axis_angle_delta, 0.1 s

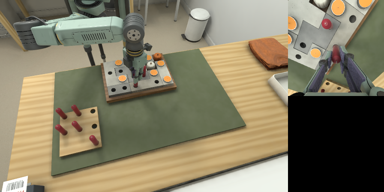R 555 242 129, 0 0 -100, 69 72 0, 19. Base. Camera 1011 282 701, -53 0 -85, -4 100 3

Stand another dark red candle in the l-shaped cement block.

position: 0.0 0.0 -0.5; gripper: 1.6
base: 0.0 0.0 0.0
